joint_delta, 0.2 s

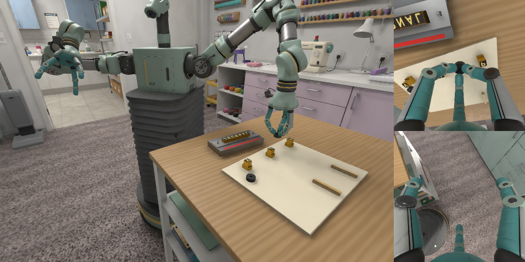R joints 87 63 -45 141 -127 110 -48, 418 -220 1026, 61 31 -73, 10 -95 -31, 142, tips 0 -82 147, 71 41 147, -71 41 147. L joints 3 132 -44 113 -67 52 132, 256 567 863, 0 1 -100, -92 40 0, 13, tips 0 14 146, 13 -7 146, -13 -8 146. Torso joints 227. Base. Camera 946 503 1166, -85 -31 -43, -34 94 -1

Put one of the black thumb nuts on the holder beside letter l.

R500500500499500500500500 L520555467628491419637487t500492496i488506494m511507494 B500500500
